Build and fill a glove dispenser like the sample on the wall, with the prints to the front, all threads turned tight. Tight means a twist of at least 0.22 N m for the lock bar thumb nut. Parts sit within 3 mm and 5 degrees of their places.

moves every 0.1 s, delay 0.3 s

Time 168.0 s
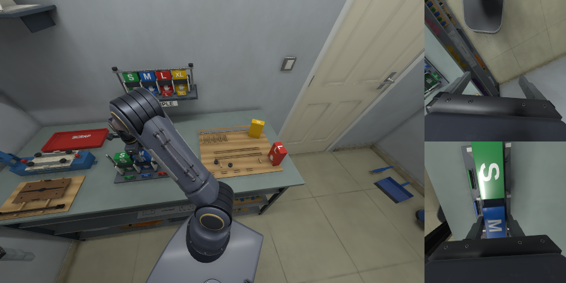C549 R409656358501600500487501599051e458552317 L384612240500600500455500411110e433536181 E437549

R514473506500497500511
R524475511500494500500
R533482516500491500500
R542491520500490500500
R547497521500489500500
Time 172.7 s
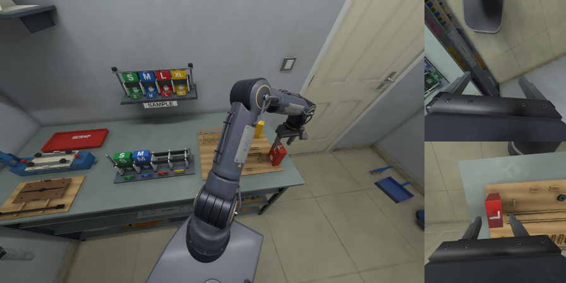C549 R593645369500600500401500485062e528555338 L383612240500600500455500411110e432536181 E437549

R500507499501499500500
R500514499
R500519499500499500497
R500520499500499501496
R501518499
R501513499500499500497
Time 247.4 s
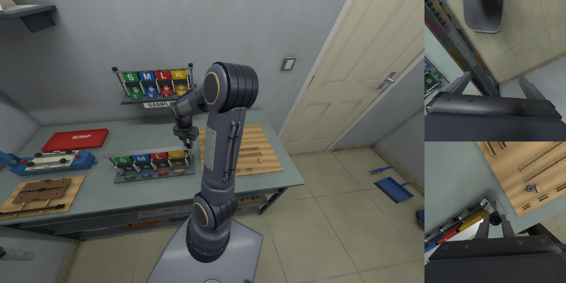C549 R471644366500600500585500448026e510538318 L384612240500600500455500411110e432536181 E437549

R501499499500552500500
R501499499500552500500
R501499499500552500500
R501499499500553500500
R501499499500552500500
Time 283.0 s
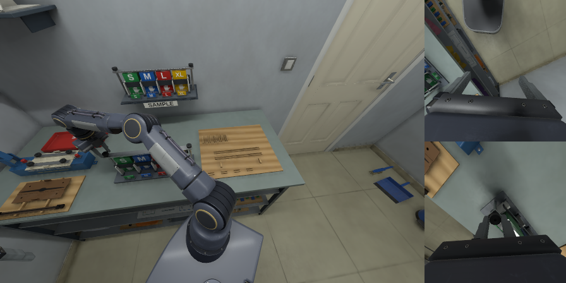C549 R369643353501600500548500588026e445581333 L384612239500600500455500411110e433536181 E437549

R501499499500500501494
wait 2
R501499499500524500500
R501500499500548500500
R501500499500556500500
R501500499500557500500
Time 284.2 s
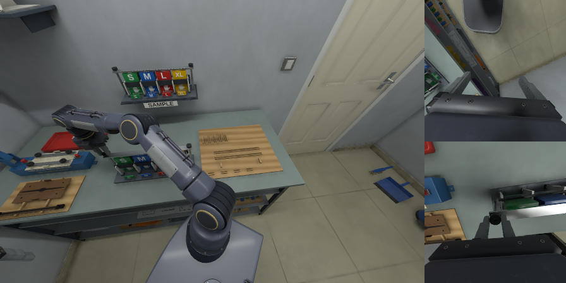C549 R369643353500600500599500487026e444579331 L384612240500600500455500411110e433536181 E437549

R501500499500557499500
R501500499500556499500
R501500499500556500500
R501500499500557500500
R501499499500557500500
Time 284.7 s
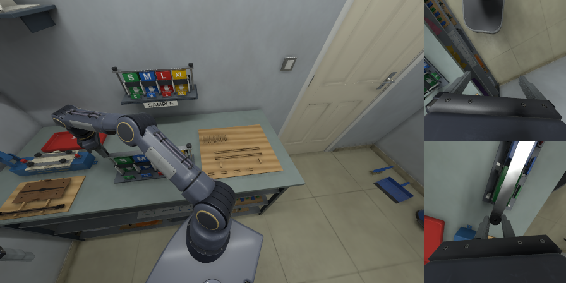C549 R369643353501600500537500407026e443577329 L384612240500600500455500411110e433536181 E437549

R501499499500558500500
R501499499500558500500
R501499499500556500500
R501499499500557500500
R501499499500557499500
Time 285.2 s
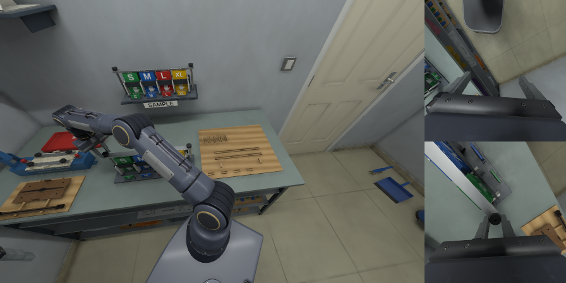C549 R369643353500600500435500424026e442576326 L384612240500600500455500411110e433536181 E437549

R501499499500556499500
R501499499500556500500
R501499499501557500500e498500497
R501499499500557499500
R501499499500558500500
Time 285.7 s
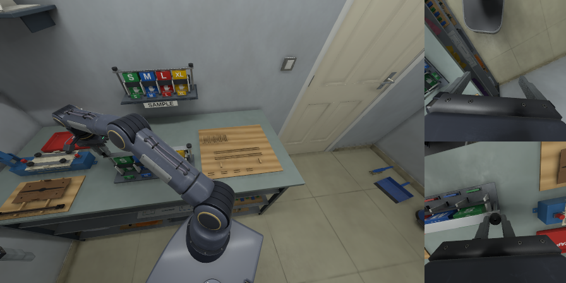C549 R369643353500600499402500519026e441575323 L384612239500600500455500411110e433536181 E437549

R501499499500557500500
R501499499500556500500
R501499499500558499500
R501499499500554499510
R501499499500534500507
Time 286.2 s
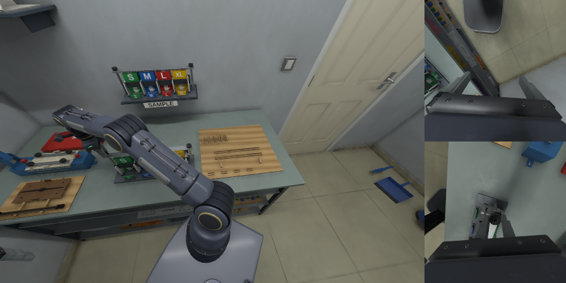C549 R369643353500600500470500595026e440574320 L384612239500600500455500411110e433536181 E437549

R501499499500512500500
hold
hold
hold
hold
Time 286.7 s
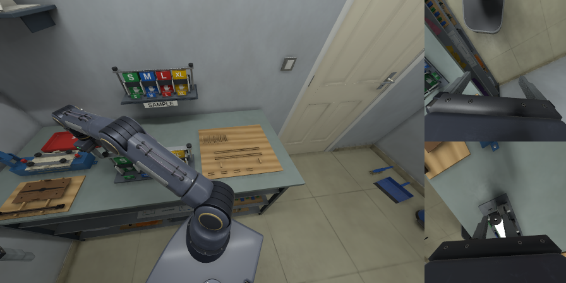C549 R369643353501600499522501598033e438575319 L384612240500600500455500411110e433536181 E437549

hold
R501499500500475501500
R501499499500450501500
R502499500500442500500
R502500500500442500500
R501500499500442501500
R501499499500441501500
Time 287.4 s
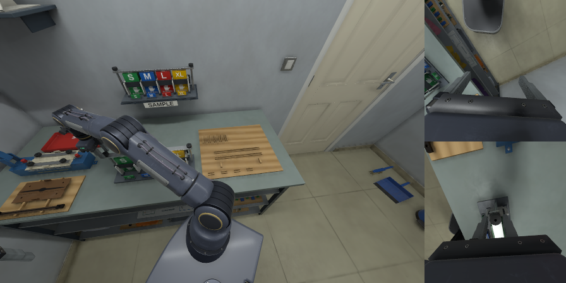C549 R369643353501600500464501593033e439574320 L384612240500600500455500411110e433536181 E437549

R502499500500442500500
R501499500500442500500
R501499499500440500500
R501499499500440500500
R501499500500441500500
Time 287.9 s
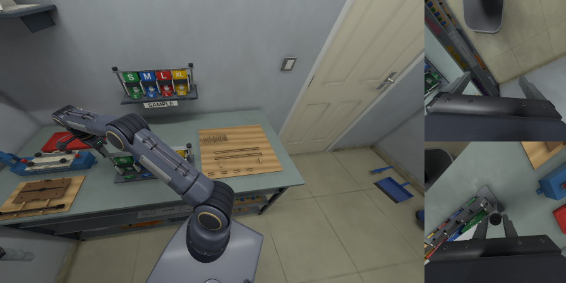C549 R369643353500600500402500522033e441575323 L384612240500600500455500411110e433536181 E437549

R501499500499441500500
R501500499499442500500
R502500499500442500500
R502499499500441501500
R501499499500440501500
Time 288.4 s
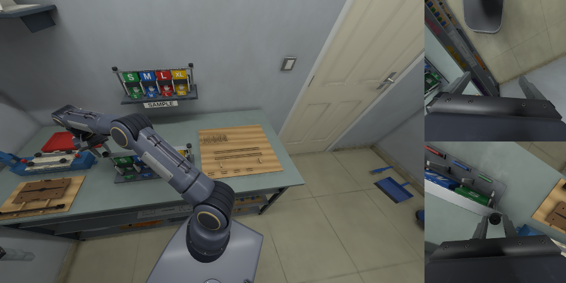C549 R369643353501600499438500422033e442576326 L384612240500600500455500411110e433536181 E437549

R501499500500441500500
R501499500500441500500e501507508
R501499500500442500500
R501500499500441500500
R501500499500442501500
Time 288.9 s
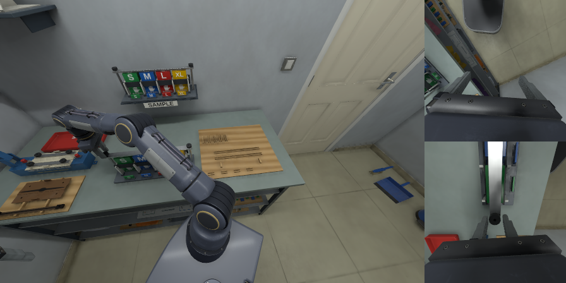C549 R369643353501600500543499409033e443577329 L384612240500600500455500411110e433536181 E437549

R501499499500442501500
R502499500500442500500
R502500500500442500500
R501499499500442500500
R501499499500445500494
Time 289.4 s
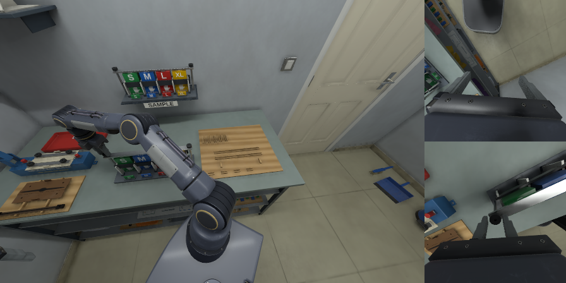C549 R369643353500600500600500498033e444579332 L384613239500600500455500411110e433536181 E437549

R501499499500464500500
hold
R501499500500498501500
R501499500500500501494
R501499500500500500500
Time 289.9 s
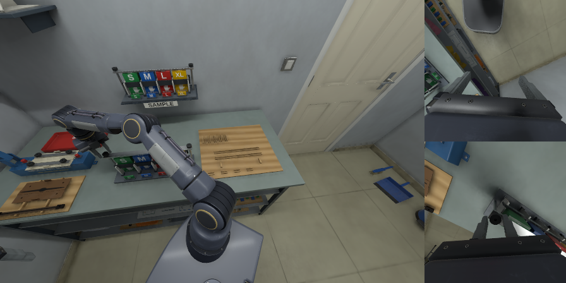C549 R369644352501600500567500574032e445580333 L384613239500600500455500411110e433536181 E437549

R501499499500500500494
hold
R501499499500500500494
hold
hold
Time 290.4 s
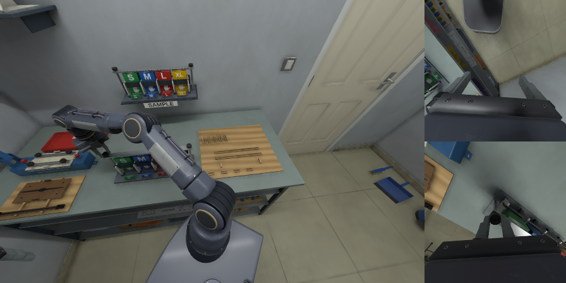C549 R369644353500600500566500575024e445580333 L384613239500600500455500411110e433536181 E437549

R501499499500523500500
R501499499500546500500
R501499499500553500500
R501499499500555500500
R501499499500554500500
R501499499500555499500e497503497
R501499499500555499500
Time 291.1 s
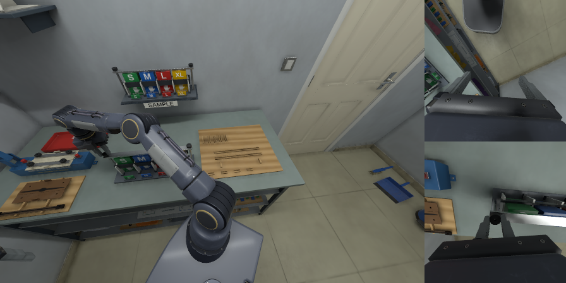C549 R369644353500600499599500510024e445579332 L384613239500600500455500411110e433536181 E437549

R501499499500555500500
R501499499500555500500
R502499499500554499500
R502499499500554499500
R502499499500555500500
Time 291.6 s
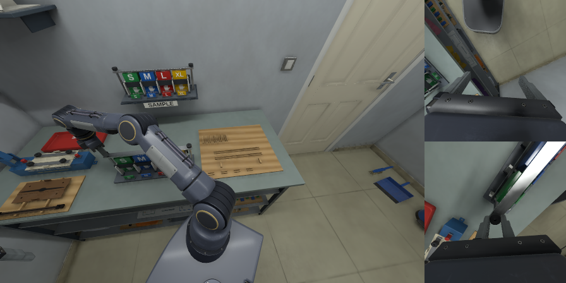C549 R369643353500600500560500420024e444578330 L384612239500600500455500411110e433536181 E437549

R502499499500555500500
R502499499500554499500
R502499499500554499500
R502499499500555500500
R501499499500556500500
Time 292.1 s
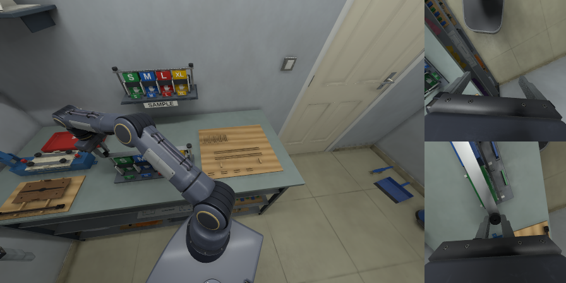C549 R369643353500600500463500407024e443576327 L384612239500600500455500411110e433536181 E437549

R501499499500557500494
R501499499500555500500
R501499499500556500500
R501499500500555500500
R501499500500555499500
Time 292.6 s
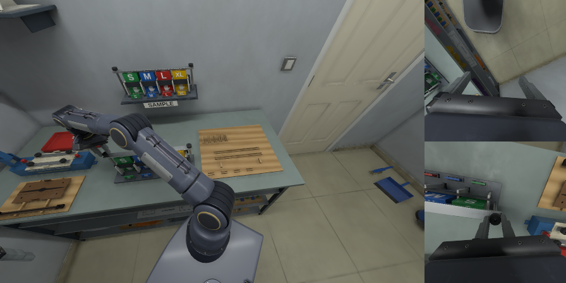C549 R369643352500600499402500483025e441575324 L384612239500600500455500411110e433536181 E437549

R501499500500556499500
R501499499501555500500
R502499499501554500500
R502499500500555499500e498503498
R502499499500556499500
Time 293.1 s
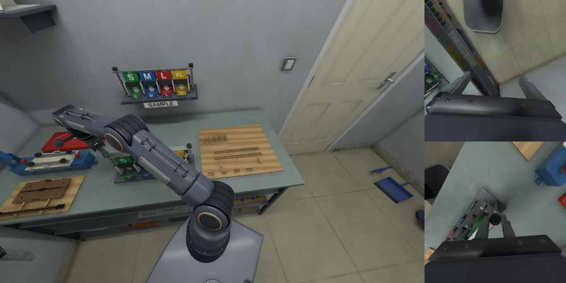C549 R369643353500600500434500575027e440574321 L384612240500600500455500411110e433536181 E437549

R502500499500552500500
R501500499500533500500
R501500499500513500500
hold
hold
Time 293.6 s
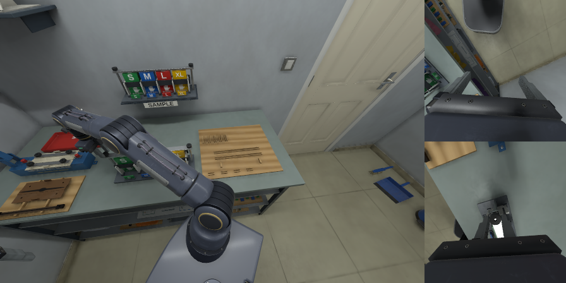C549 R369643353500600500517500599026e439574319 L384612239500600500455500411110e433536181 E437549

R501499499500501500510
R501499499500501500507
hold
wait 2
R502495500
R502489500
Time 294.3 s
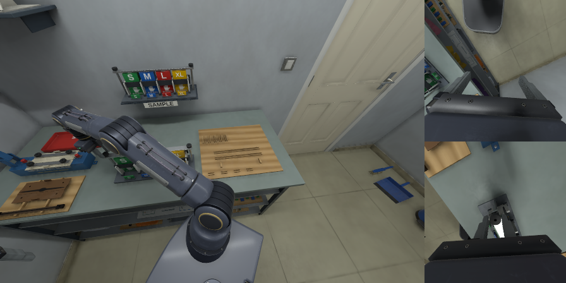C549 R369643353500600500520500598033e439574319 L384612240500600500455500411110e433536181 E437549

R503480498500499500500
R505475496500498500540
R510474491500495500540
R516478486500491500540
R521483480500488500540
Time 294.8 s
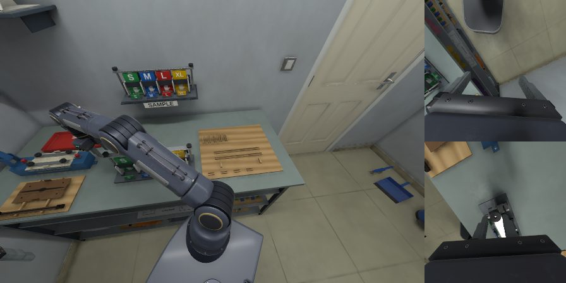C549 R370638352501600500519500598033e440571318 L384612239500600500455500411110e433536181 E437549

R525489476500486500500
R527493475500485500500
R528493474500485500500
R525494477499487500500
R521494481499488500500
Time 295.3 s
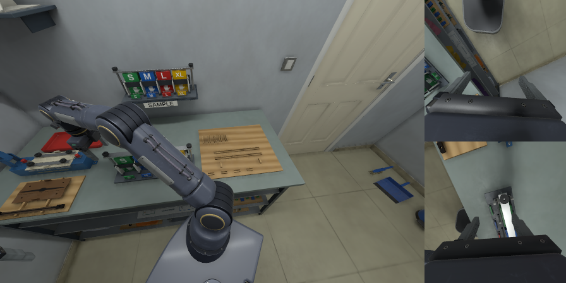C549 R379629343500600500499500600075e453555313 L384612240500600500455500411110e433536181 E437549

R515496486500491500500
R510497491500495499500
R505498496
hold
R501500500500500500500
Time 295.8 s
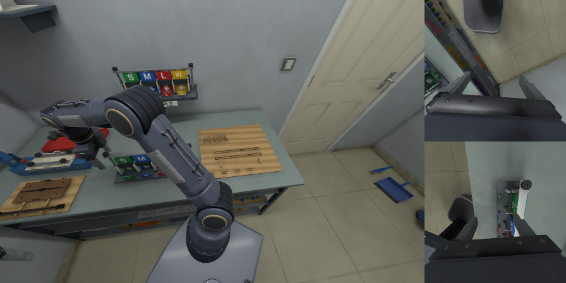C549 R390626333500600500477500597080e462546310 L384612240500600500455500411110e433536181 E437549

hold
hold
hold
hold
hold
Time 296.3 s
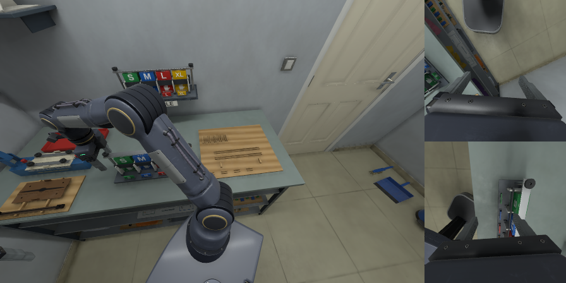C549 R391626332501600500476500597080e463546310 L384612240500600500455500411110e433536181 E437549

hold
hold
hold
hold
hold
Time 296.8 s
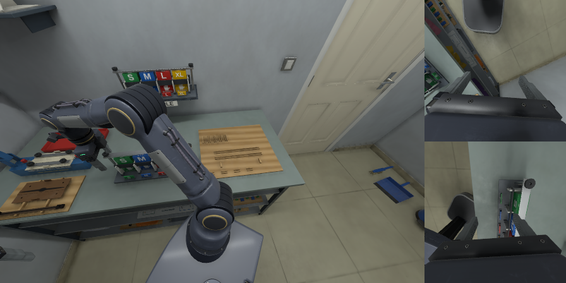C549 R391626332501600500476501597080e463546310 L384612240500600500455500411110e433536181 E437549

done
